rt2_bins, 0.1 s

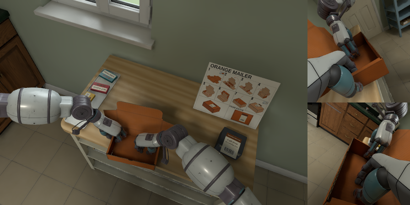R 591 -38 843, 0 0 -100, 6 100 0, 13, tips 21 42 152, 30 74 154, 6 77 154. L 591 131 854, 2 -1 -100, -19 98 -1, 4, tips 21 -52 152, 29 -75 153, 6 -78 151. Base. Camera 224 -156 1823, 55 15 -82, 34 -94 6

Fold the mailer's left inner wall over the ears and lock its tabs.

0 128 128 128 128 128 128 218 128 128 128 128 128 128 128 128 128 128 128 128 128 128 128 255 128 128 128 128 128 128 128 128 128 128 128 128
